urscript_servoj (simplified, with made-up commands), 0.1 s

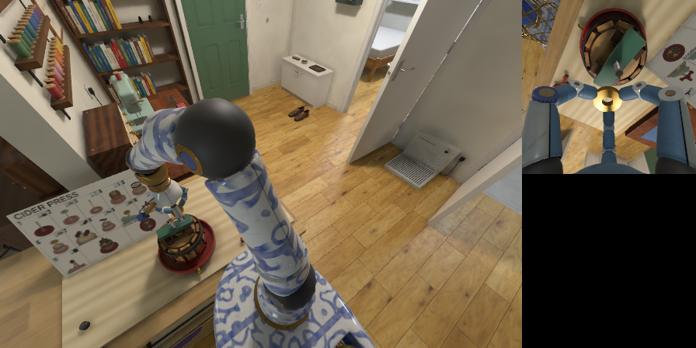R joints -19 19 4 111 -2 50 19, 445 158 272, 1 0 -100, 100 9 1, 33, tips 0 -26 132, 20 12 132, -21 12 132. Torso joints 595. Base. Camera 5 108 856, 55 -36 -75, -55 -83 0
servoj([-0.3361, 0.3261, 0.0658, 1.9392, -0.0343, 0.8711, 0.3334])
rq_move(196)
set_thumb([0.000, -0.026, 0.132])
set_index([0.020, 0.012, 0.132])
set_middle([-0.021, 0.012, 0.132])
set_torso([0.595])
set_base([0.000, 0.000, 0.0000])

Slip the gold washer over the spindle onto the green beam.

servoj([-0.3534, 0.3374, 0.0698, 1.9273, -0.0372, 0.8725, 0.3563])
rq_move(222)
set_thumb([0.000, -0.021, 0.130])
set_index([0.015, 0.009, 0.129])
set_middle([-0.015, 0.007, 0.128])
